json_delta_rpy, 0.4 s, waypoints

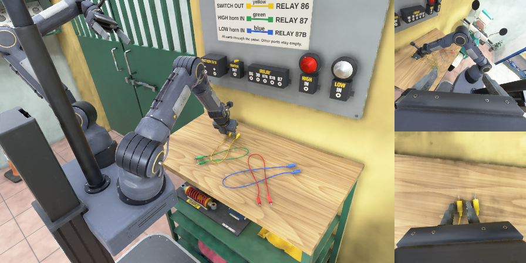R 644 -51 15, 49 11 -87, 23 -97 0, 28. L 295 175 566, 3 -82 -58, -85 -32 41, 110. Base. Camera -221 -779 783, 56 63 -54, 69 -72 -13

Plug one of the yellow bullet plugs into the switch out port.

{"right": {"position": {"x": 0.6, "y": 0.3, "z": -0.9}, "rotation": {"roll": -0.1, "pitch": 0.1, "yaw": 0.0}, "grip": 0.00}, "left": {"position": {"x": 0.5, "y": -0.4, "z": 0.4}}, "base": {"forward": 0.3, "left": 0.1, "turn_left": 0.0}}
